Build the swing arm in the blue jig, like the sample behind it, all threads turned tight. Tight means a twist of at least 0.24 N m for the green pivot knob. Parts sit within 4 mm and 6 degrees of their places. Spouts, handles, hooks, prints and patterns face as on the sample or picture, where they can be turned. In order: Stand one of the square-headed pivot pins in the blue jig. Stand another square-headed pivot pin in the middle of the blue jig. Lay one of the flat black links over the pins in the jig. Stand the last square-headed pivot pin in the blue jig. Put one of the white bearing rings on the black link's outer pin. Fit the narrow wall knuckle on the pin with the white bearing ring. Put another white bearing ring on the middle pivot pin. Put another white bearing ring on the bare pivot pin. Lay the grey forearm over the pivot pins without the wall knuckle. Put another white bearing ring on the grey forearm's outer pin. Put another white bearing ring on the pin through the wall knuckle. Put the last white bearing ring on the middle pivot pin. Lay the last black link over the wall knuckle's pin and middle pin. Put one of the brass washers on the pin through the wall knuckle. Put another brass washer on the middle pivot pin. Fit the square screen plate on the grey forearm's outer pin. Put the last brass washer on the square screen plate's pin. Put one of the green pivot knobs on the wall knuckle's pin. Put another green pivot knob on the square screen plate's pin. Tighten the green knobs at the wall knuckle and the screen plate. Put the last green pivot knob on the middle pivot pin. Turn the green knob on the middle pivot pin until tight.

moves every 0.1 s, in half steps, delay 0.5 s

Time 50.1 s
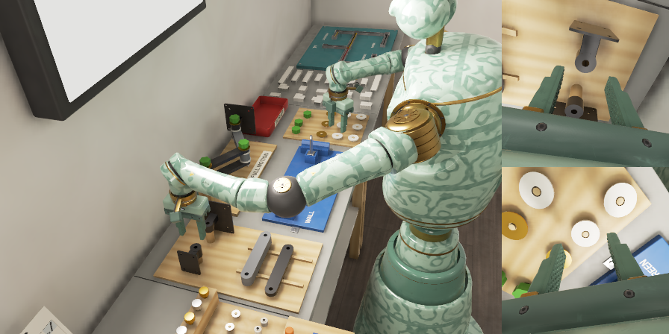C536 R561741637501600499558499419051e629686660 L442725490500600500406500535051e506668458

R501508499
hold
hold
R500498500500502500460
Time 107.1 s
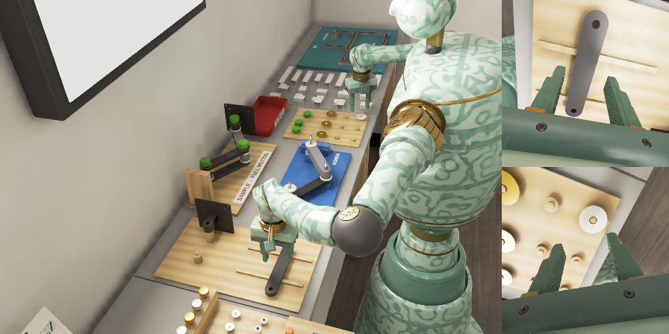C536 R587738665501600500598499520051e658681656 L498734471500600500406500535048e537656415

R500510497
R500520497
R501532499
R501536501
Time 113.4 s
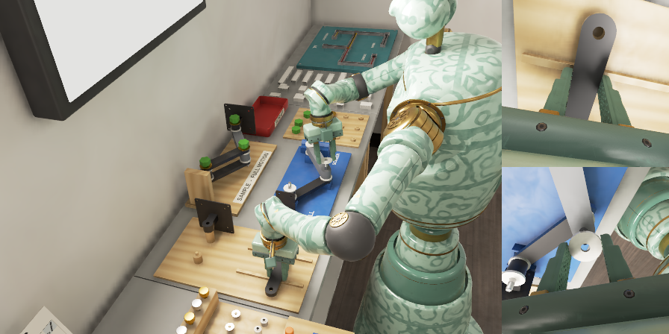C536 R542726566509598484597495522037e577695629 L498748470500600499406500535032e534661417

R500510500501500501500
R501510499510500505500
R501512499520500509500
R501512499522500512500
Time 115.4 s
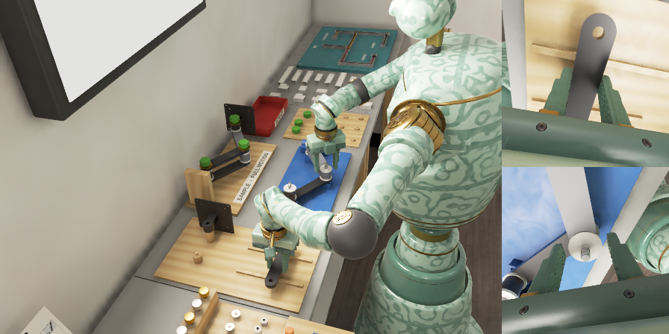C536 R542733566502600500598498522051e576697625 L498740472501600498408501538032e535659417

R505466567500530500500 L541472602499522496500e435522583
R506474579500532500500 L541474604499522496500
R507482589500534500500e549480564 L539478603497522497500
R509490594500536500500e558486561 L539482603499522496500
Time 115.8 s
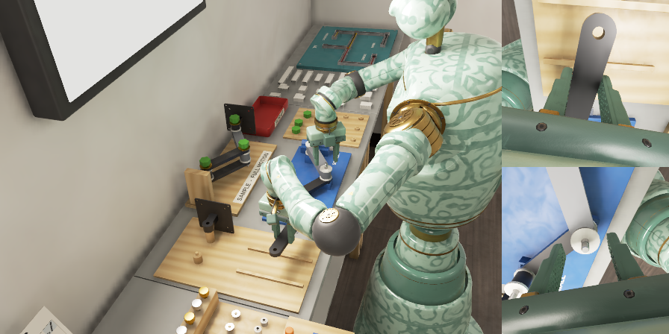C536 R542726568502600500599498515051e573692628 L505729489502600497414503552032e528662422

R508500596500538500500e563492556 L539484603499522496500
R507506598500538500500e568496549 L541486602499522496500
R506512596500538500500e570500542 L538488596499520496500
R507518595501538499500e568502535 L534492586499518496500
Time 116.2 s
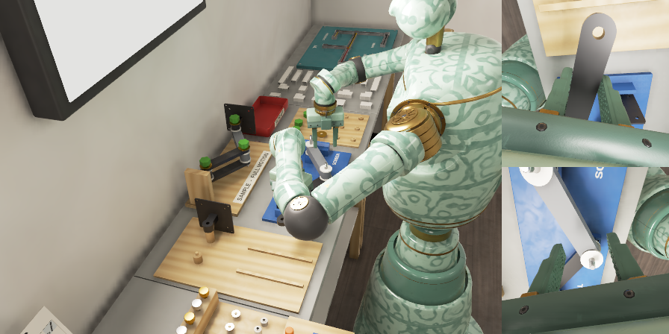C536 R542719582501600500600499493051e577684640 L513724511504600495424507564032e515667439

R509526594501538499500e566506529 L526494563500512497500
R509530591500538500500e564510522 L516496540500508500500
R507536587501538501500 L508498517
R506542582501536501500
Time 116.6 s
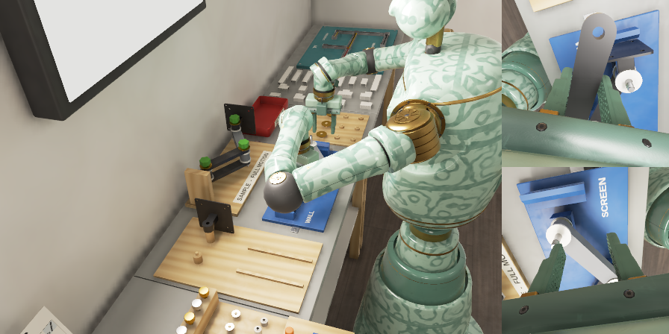C536 R544720602501600499594499466051e591682652 L521721532506599492435510575032e505669463

R505542569501532501500 L501498499501500499500
R504536557501526501500
R504536545503522500500
R504536540500522500500
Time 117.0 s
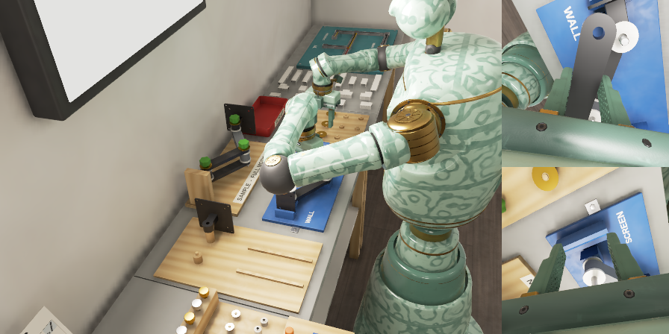C536 R545725622501600499581498442051e604683658 L525720544506599490442512580032e503669479

R505532531500518500500
R502522523501512501500 L500498500
R502510511501506501500
R500502503
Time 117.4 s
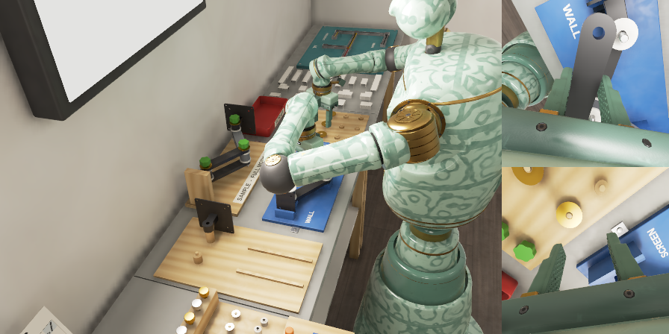C536 R547734636500600499567499426051e614685659 L525720544507599491442512580032e503669480

hold
hold
hold
hold
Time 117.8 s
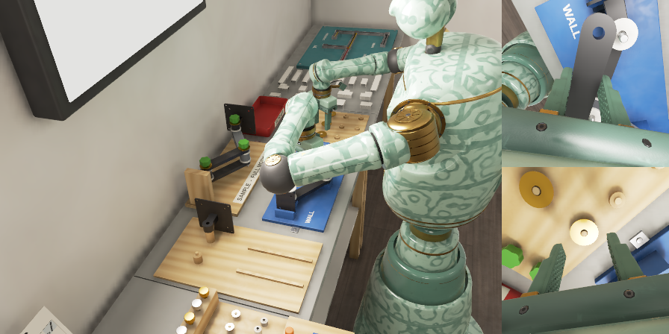C536 R547740642500600500558499419051e617687659 L525720544507599491442512580032e503669480

hold
R500498497
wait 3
L495500510
L491502520
L488506528
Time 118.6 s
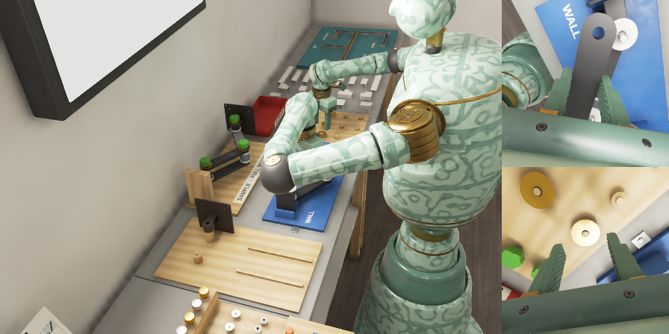C536 R547740642500600500558500418051e617687659 L525720544507599491442512580032e503669480

L486510529
L487512524500500503500
L492512515
L498514507
L500516503
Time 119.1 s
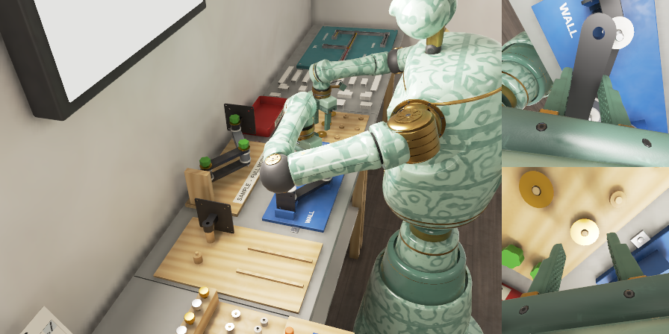C536 R547740642500600500558500418051e617687659 L524721546507599490442512580032e503670481

L499516499
L499514499
L500508500
hold
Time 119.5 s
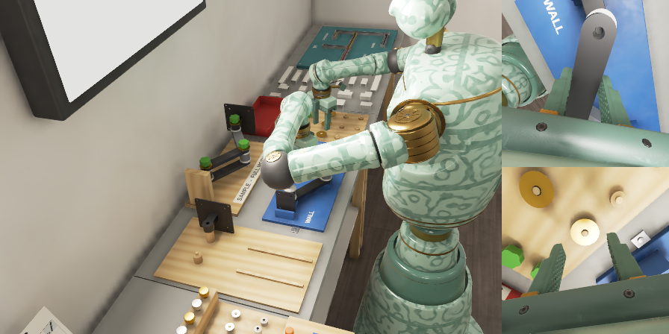C536 R547740642500600500558500418051e617687659 L522723551506599490442511580032e504671486

hold
hold
R500508500 L500504500
R501520501 L499510501
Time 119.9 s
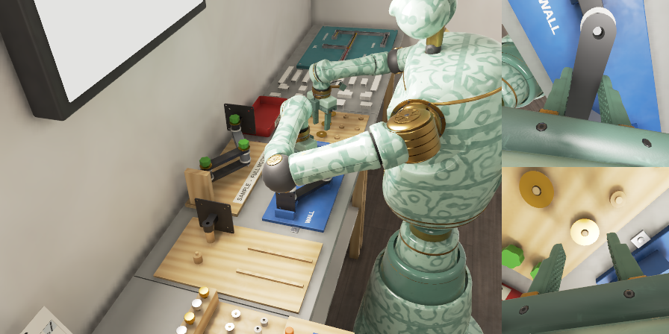C536 R547740642500600500558500418051e617687659 L521727551506599490442511580032e504674486

R501532501 L499512501
R500538500 L500510500503500500500
R500534500e500522486 L501510499511500506500
R501524499 L503510500518500513500
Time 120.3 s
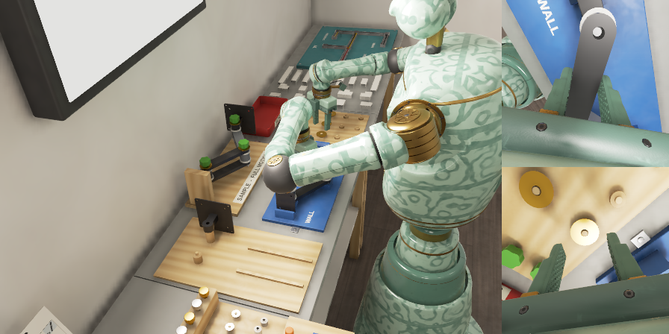C536 R547740642500600500558500418051e617687659 L521728551506599490442511580032e505674486

R501512499 L504506499515500510500
L503502500507500504500
hold
hold
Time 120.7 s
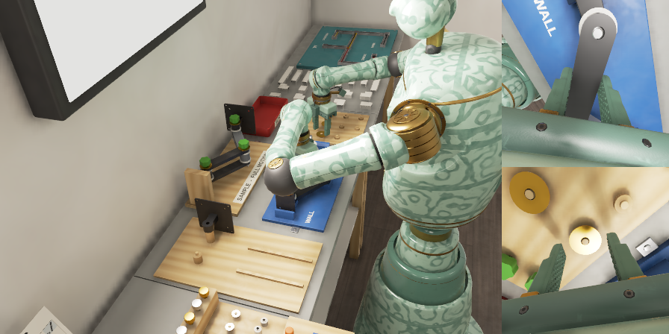C536 R547747642500600500558499418051e617690657 L521730551505599491442510581032e505676485

R500498500
R500498500500500500460
R500498500500500500460
R500500500500500500460
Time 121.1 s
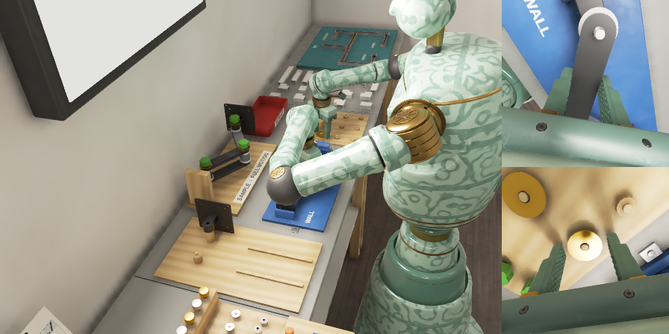C536 R547749642500600500558500418051e618692656 L521731551499600499442500581032e506679481

R500500500500500500490
R500500500500500500490
R500500500500500500490
hold
hold
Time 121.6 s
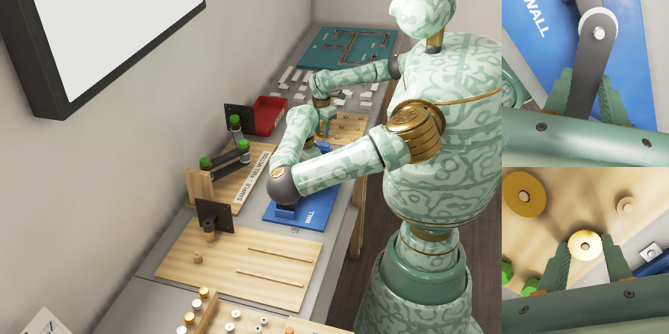C536 R547749642500600500558500418038e618692656 L521731551499600499442500581032e506679481

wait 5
R501500501
hold
hold
hold
R500490500 L503500500501500499516
R499476499
R496460493 L500500500500500500500
R495448483 L499496499
R485436464 L499486499
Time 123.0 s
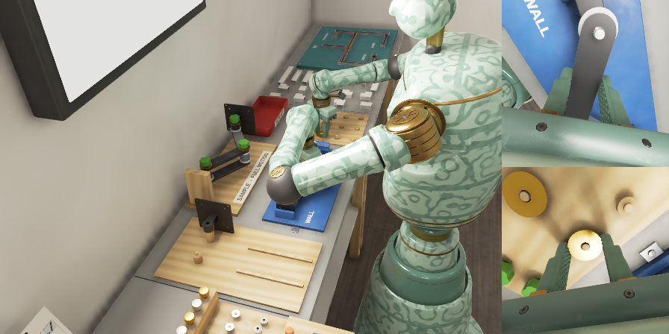C536 R547749642500600500558500418038e618692656 L521731551499600499442500581032e506679481

R478430444 L499474499
R472432427 L494466497500496500503
R468440417 L483464491500494500500
R466448411 L458464476500488500500e492478471
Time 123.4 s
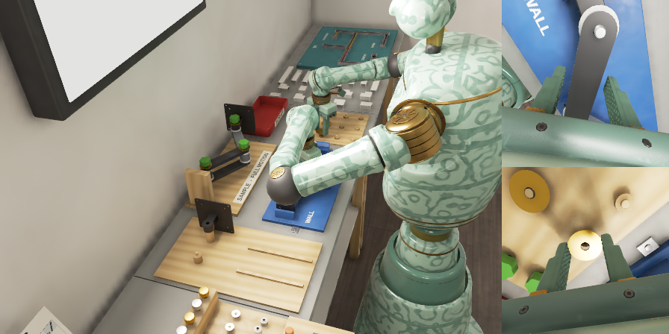C536 R547745641500600500558500418038e617690657 L522731551499600500442500581048e506679481

R465452407 L432466463500484500500
R465458404e420482468 L414474449500480500500
R465462404e419482461 L405480446500478500500
R463468403e419480452 L404486445500478500500
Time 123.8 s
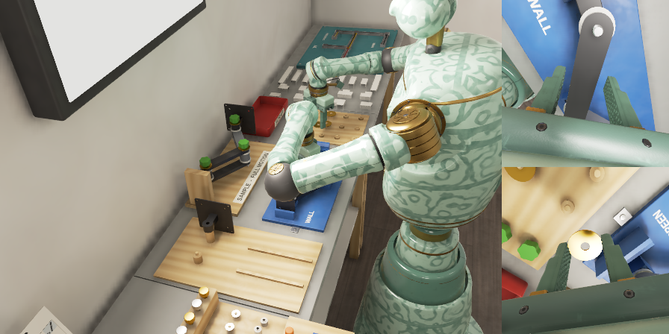C536 R542731631500600500558500418038e608685658 L521727551499600500441500581049e505676481

R462472404e421478448 L404490445500478500500
R462476401e425480441 L404494445500478500500
R463480400e428484433 L404496445500478500500
R462484398e433486426 L401498445500478500500
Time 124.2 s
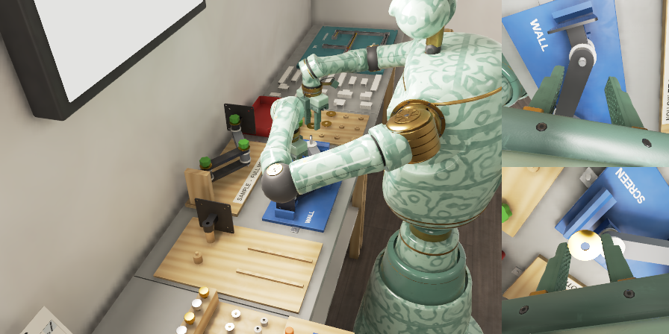C536 R535721612500600500558500418038e592680653 L509720544499600500433500574051e504671473

R460488400e439488420 L401498445500478503500
R460494400e446494414 L404500445500478503500
R462500398 L404500445500478503500
R462508398 L408500449500478500500
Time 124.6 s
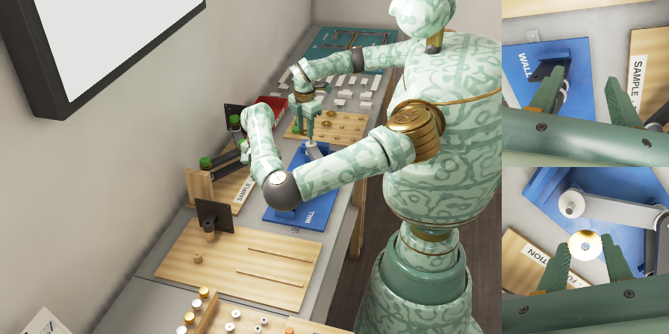C536 R527716592501600500558500418038e575676642 L489718533500600500422500562051e505669463

R462516401 L419500455500480500500
R464522410e479514402 L440500469500486503500
R470526421e488518412 L462500481500492503500
R480522441499500501500e495514433 L483498491
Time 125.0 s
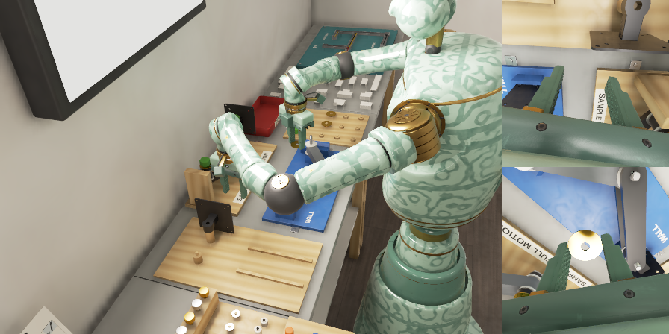C536 R518713571501600500558499418038e562673626 L468718521500600500413500549051e506668460

R487516466 L496498498
R495508486
hold
R500500500
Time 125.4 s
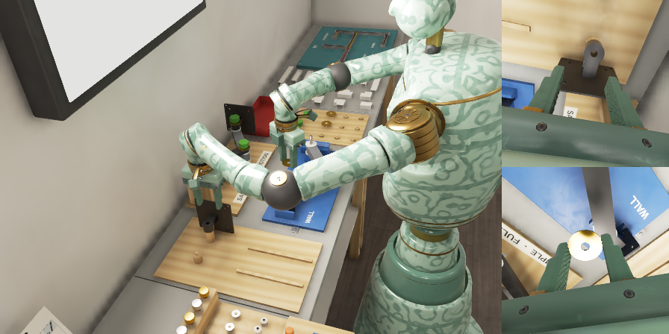C536 R510716551501600500558499418038e555673606 L452718511501600500407501537051e505667463

hold
hold
hold
hold
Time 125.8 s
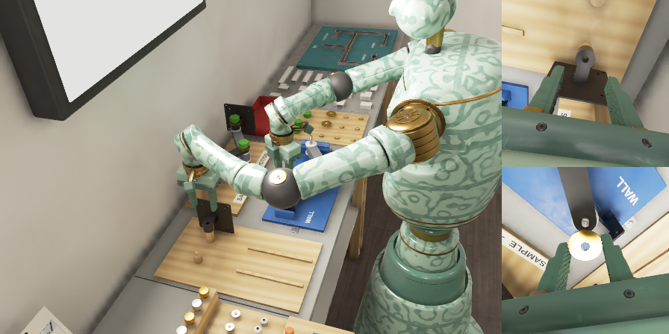C536 R507720542501600500558499418038e554675596 L449718510500600500406500535051e504667464

R510508505
R518518508
R521524508
R515524505
R507522502
R501520501
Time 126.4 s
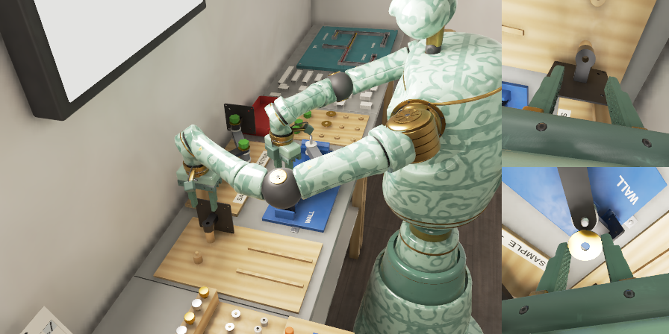C536 R507720542501600499558499418038e554675595 L449718510500600500407500536051e504667464

R501516501
R501512501
R503512500
R501512499500500503490
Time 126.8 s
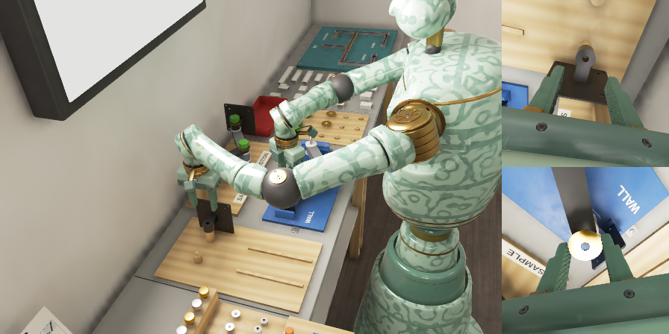C536 R510724544501600499558499418038e556679598 L449718511500600500407500536051e504667464

R500506500500500503490
R501504501500500500490
R500504500
L500500500
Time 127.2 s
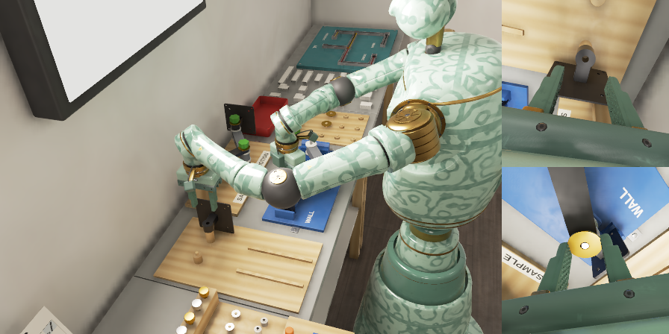C536 R511728544501600499558499418036e557681598 L449718510500600500407500536051e504667464

hold
hold
R500500500
hold
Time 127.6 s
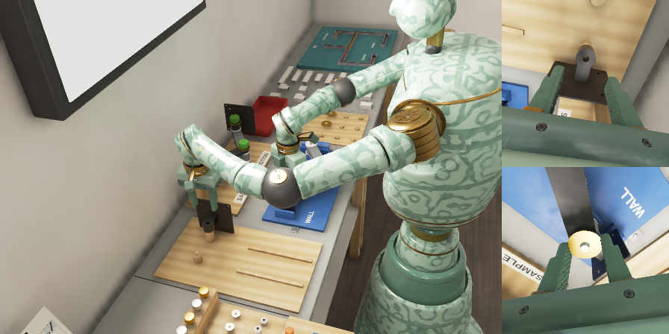C536 R511729544500600499558500418036e557682599 L450718510500600500407500536051e504667464

hold
hold
hold
hold
hold
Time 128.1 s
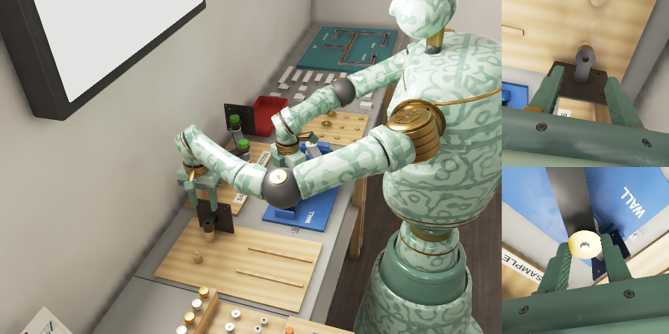C536 R511729544500600499558499418036e557682598 L449718510500600500407500536051e504667464

hold
hold
R500500500500500500516
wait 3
R503492500
R503484500
R501474504
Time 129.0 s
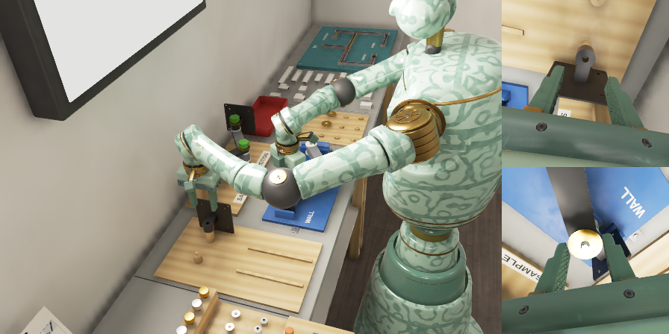C536 R510729544500600500558500418052e557682598 L449718510500600500407500536051e504667464

R504466510
R512464530
R524466560
R531472586
R538480599e530496598
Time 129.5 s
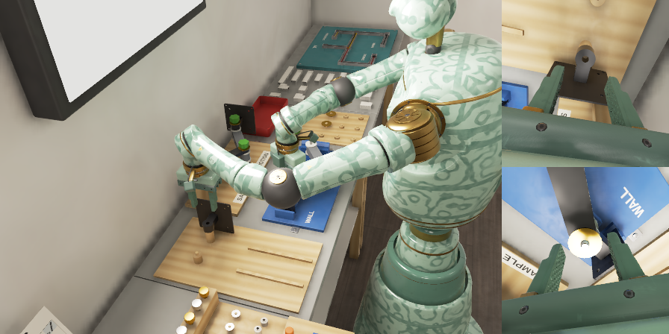C536 R511728544500600499558499418052e557681599 L449718510500600500407500536051e504667464

R539488603e540502597
R539492606e547502596
R539496606e553500591
R541500604e558502585
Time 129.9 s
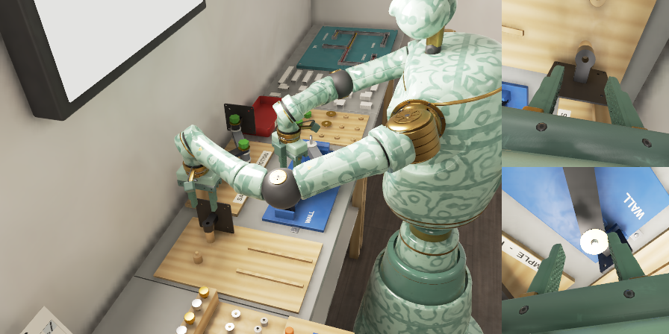C536 R513721550500600499558500418052e557677607 L449718510500600500407500536051e504667464

R541504607e566504581
R541508607e570508574
R539510606e576508566
R539512603e578508559
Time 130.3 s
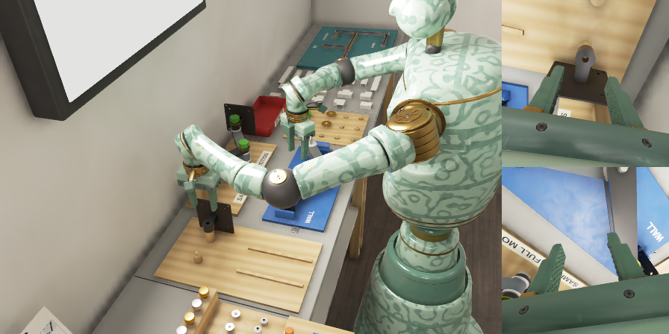C536 R520718571499600499558500418052e564677627 L449718510500600500407500536051e504667464

R539514603e581508553
R539518603e582508546
R539520603e582508538
R538524602501500499500e581508531
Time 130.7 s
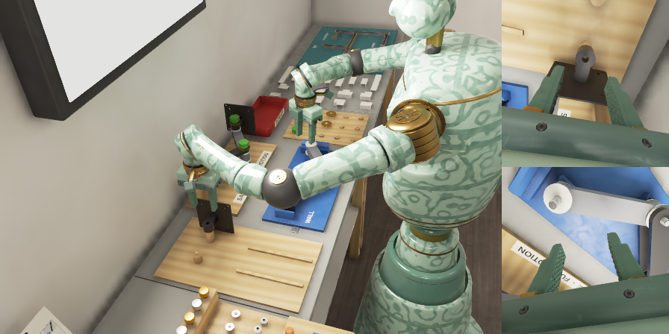C536 R528718593499600499558500418052e578678644 L449718510500600500407500536051e504667464

R540528600e579506525
R537530600e574504521
R537536597e569504515
R537540597e563504509
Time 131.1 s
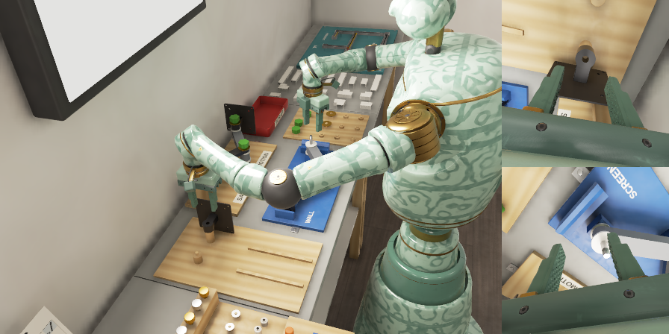C536 R537721614500600499558499418052e595680655 L449718510500600500407500536051e504667464

R536542590
R533544582
R525540564
R517528544501500499500
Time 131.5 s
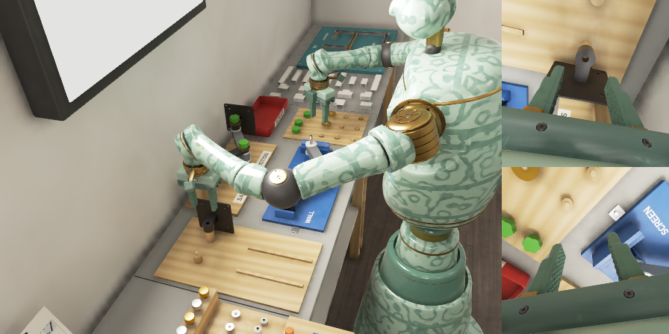C536 R545727635500600499558499418052e611682661 L449718511500600500407500536051e504667464

R509514524
hold
hold
R501500499
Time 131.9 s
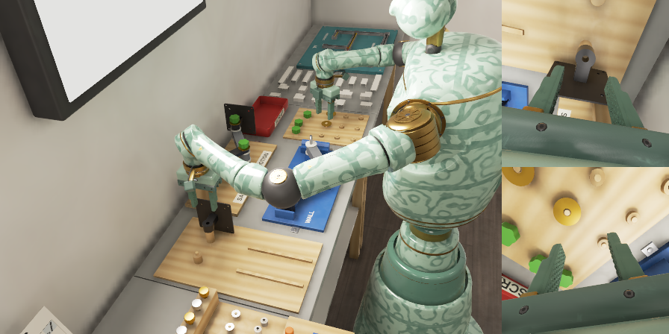C536 R552736654500600499558499418052e623682662 L449718511500600500407500536051e504667464

hold
R501504499
R501514499
R500526500
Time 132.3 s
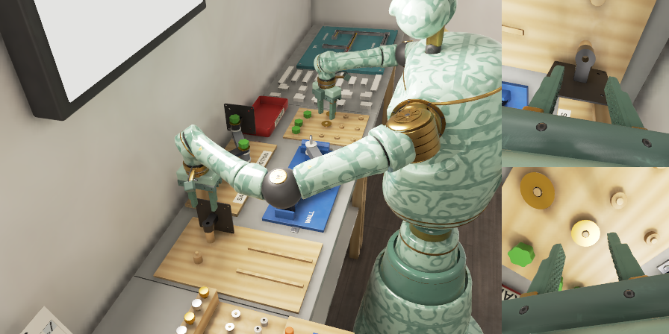C536 R554740660501600500558499418052e626683662 L449718511500600500407500536051e504667464

R500536500
R499536499
R501528499
R501516499
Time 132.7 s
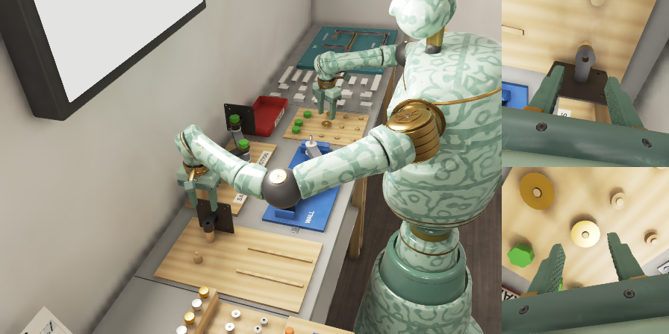C536 R554741660501600500558499418052e626683662 L449718511500600500407500536051e504667464

hold
hold
hold
R501500501500500500460
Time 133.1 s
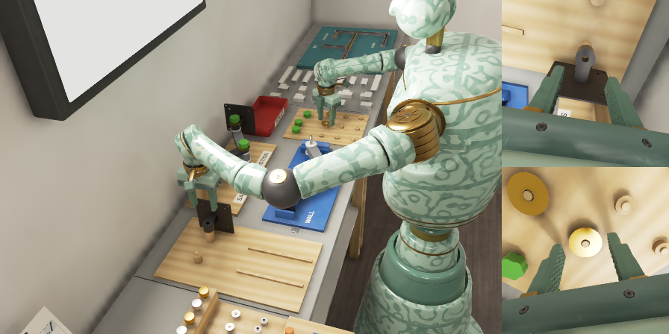C536 R554748660501600500558499418052e625686660 L449718511500600500407500536051e504667464

R501500501500500500460
R500500500500500500462
hold
hold
hold
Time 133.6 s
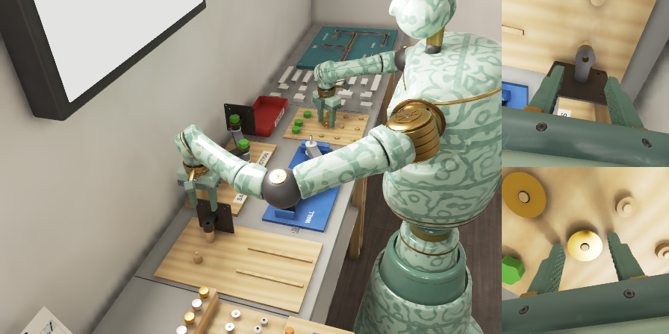C536 R554749660501600500558499418052e625687660 L449718511500600500407500536051e504667464

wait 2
R500488500 L500510500
R501478499 L501524499
R499466493 L501548499
R496458481 L501562499
R493450457 L500568500
R489448433 L500562500
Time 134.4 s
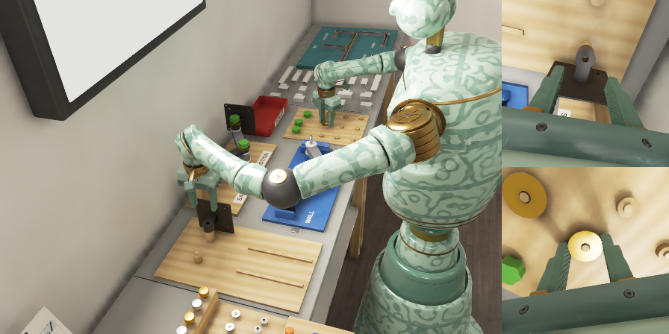C536 R554749660501600500558499418038e625687660 L449718511500600500407500536051e504667464

R488452415 L501546499
R486458403 L501532499
R485464399 L500516500
R485470399e447508487 L501506499500500500460
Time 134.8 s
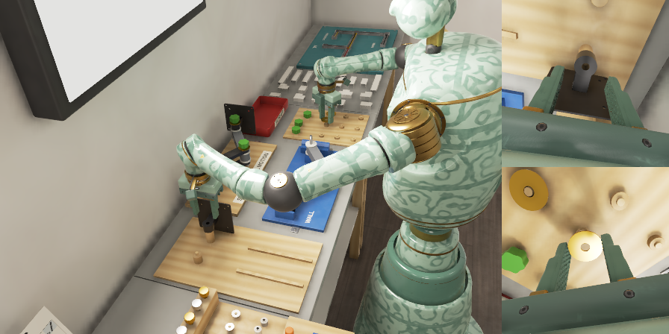C536 R554743658501600500558499418038e625684661 L450727510501600500407501536051e505671465

R483474398e440510483 L501500499500500500460
R483476398 L501498499500500500460
R485476396 L500498500500500500490
R485478396 L500498500500500500490
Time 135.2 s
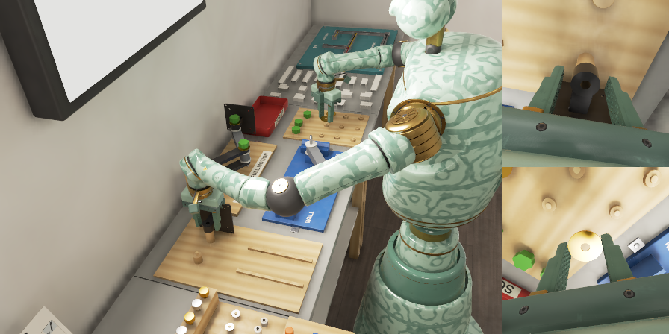C536 R551733642501600500558500418038e620682662 L449737510500600500407500536051e506676466

R485480396 L500498500500500500490
R485482396e421498459
R483484398e422498452
R483484395e421494445
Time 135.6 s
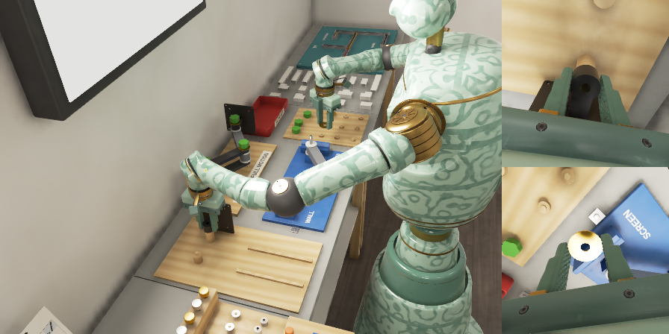C536 R547728621501600500558500418038e607683659 L450738510500600500407500536032e506676467

R485484396e424490440
R485488399e428490436 L503498500
R484490405e437492436
R487492416499500501500e448494439
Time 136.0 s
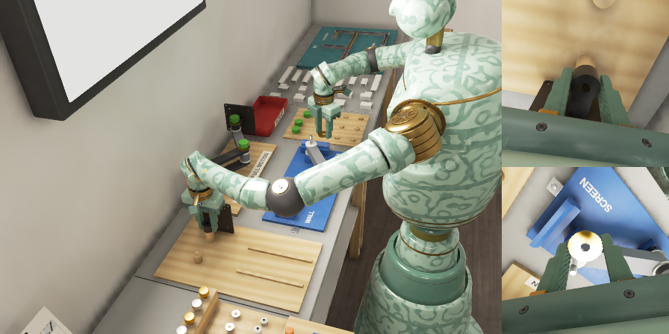C536 R544724600501600500558500418038e591682652 L449738510500600500407500536032e506676467

R492494439e465496454
R495496463e481498471
R499498482
hold
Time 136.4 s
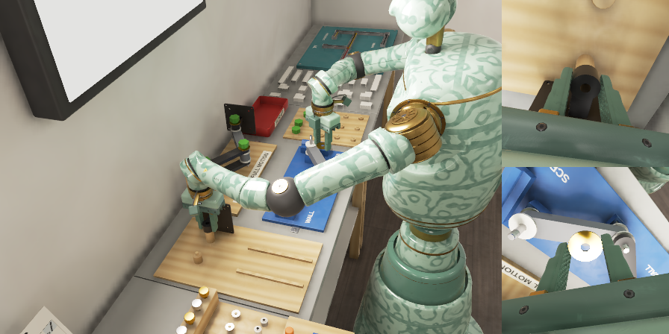C536 R540721578501600500558499418038e575680639 L449738510500600500407500536032e506676467

hold
R501498501
hold
hold
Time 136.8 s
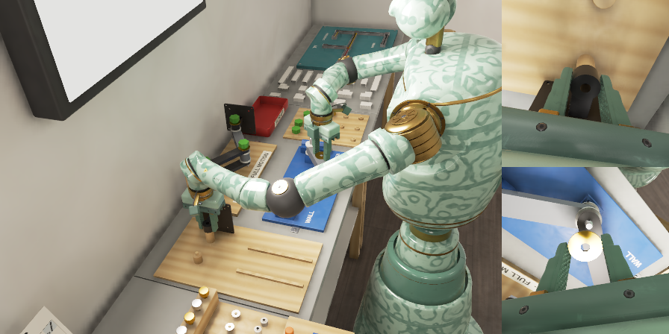C536 R538720565501600500558499418038e566679629 L449738510500600500407500536032e506676467

hold
R510508505
R520518509
R521526508
R515526505
R508524503
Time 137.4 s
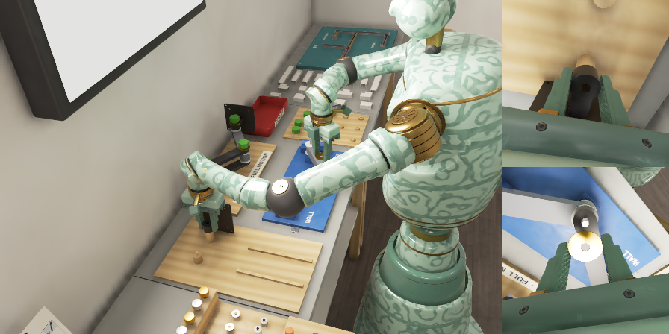C536 R538720564501600500558499418038e566679629 L450738510500600500407500536032e506676467

R504518502
R501514499
R500512500
R500512500
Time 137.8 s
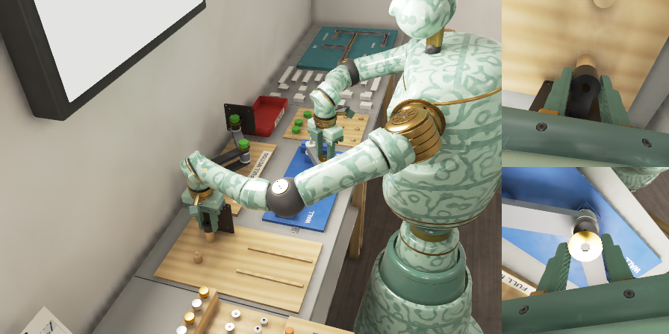C536 R541724565501600500558499418038e568681630 L450738510500600500407500536032e506676467

R500512500
Re504512496
hold
hold
